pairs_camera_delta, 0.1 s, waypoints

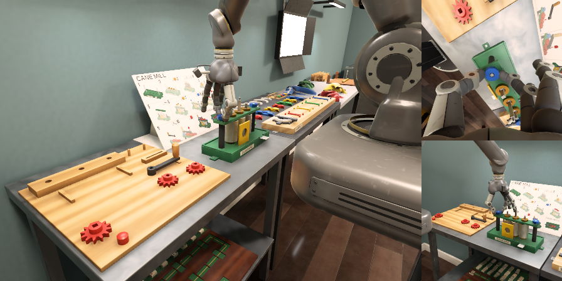R 39 -92 846, -1 93 38, -39 -35 85, 28, tips 0 -26 175, 30 94 176, 0 25 178, -30 95 176. Base. Camera 384, 0 -93 -37

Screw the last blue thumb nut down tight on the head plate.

position x=+0 y=+0 z=+0 rotation rx=-0.1 ry=+0.1 rz=-0.1 grip=+4 thumb thumb_x=+0 thumb_y=-3 thumb_z=+0 index index_x=+0 index_y=+0 index_z=+0 middle middle_x=+0 middle_y=+2 middle_z=+0 ring ring_x=+0 ring_y=+0 ring_z=+0 | base forward=+0 left=+0 turn_left=+0.0
